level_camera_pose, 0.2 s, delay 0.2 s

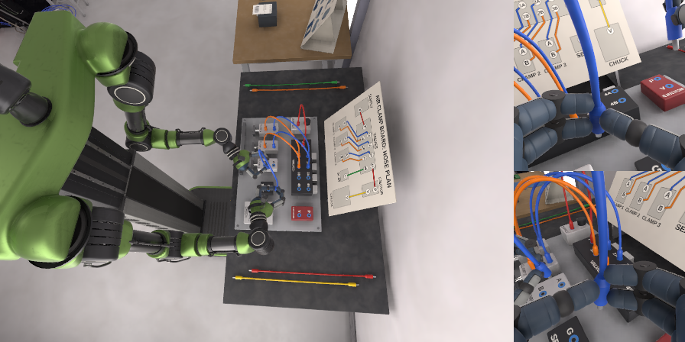R -34 987 281, 50 35 79, 85 -2 -53, 4, tips 0 -9 128, 12 12 131, -12 13 132. L -68 1034 383, 95 15 -28, -32 32 -89, 4, tips 0 9 127, 12 -12 131, -12 -12 132. Base. Camera 2014, -11 94 33, 99 11 0
R491747320550535579585498447004t500500500i500500500m500500500 L483758346595515472468532411004t500500500i500500500m500500500 B500500500

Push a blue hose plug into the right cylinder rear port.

R520758335564526572576492435000t500511493i500489494m500489493 L485766356597522497493520402000t500493496i500508496m500510494
